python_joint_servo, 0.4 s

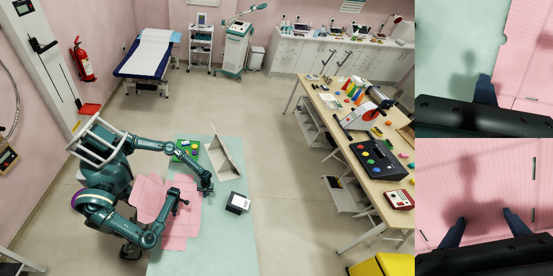R joints 67 24 -86 99 -112 88 76, 414 -55 795, 0 0 -100, -3 -100 0, 76. L joints 87 -1 -117 36 -64 67 119, 611 40 818, 3 -11 -99, -100 6 -3, 0. Torso joints 358. Base. Camera 537 -697 2116, 5 71 -70, 100 1 7
right.servo_j([1.164, 0.427, -1.498, 1.735, -1.952, 1.534, 1.328])
right.gripper.move(0.076)
left.servo_j([1.523, -0.010, -2.050, 0.634, -1.123, 1.175, 2.081])
left.gripper.move(0.000)
torso.move(0.358)
base.move(0.000, 0.000, 0.000)

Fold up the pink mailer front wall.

right.servo_j([1.140, 0.428, -1.513, 1.713, -1.971, 1.501, 1.317])
left.servo_j([1.457, -0.087, -2.037, 0.442, -1.105, 1.230, 1.984])
torso.move(0.357)
